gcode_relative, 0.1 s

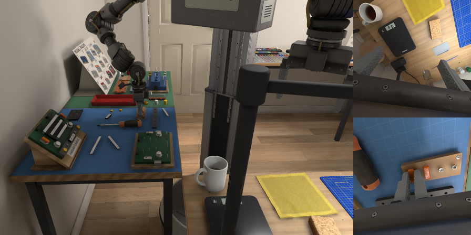R 199 -308 29, 0 0 -100, -78 -63 0, 10. L 399 412 363, 0 0 -100, 0 100 0, 110. Camera 998 479 590, -72 -51 -47, -59 81 2

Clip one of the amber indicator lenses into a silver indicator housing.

T1 G91 G1 X1.6 Y1.9 Z11.4 A0.0 B0.0 C0.0 S0.0
